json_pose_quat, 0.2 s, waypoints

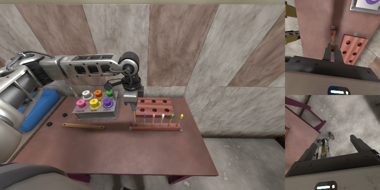R 270 -400 1053, 0 0 -100, -34 -94 0, 110. L 383 141 1000, 0 -1 -100, 97 22 0, 10. Base. Camera 120 23 1341, 70 21 -68, 28 -96 0
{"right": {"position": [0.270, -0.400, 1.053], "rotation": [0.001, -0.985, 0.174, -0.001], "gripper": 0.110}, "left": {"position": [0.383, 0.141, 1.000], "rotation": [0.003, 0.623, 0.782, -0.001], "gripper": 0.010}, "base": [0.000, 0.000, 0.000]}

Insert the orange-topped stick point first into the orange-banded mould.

{"left": {"position": [0.394, 0.173, 1.033], "rotation": [0.002, 0.623, 0.782, -0.002], "gripper": 0.000}}
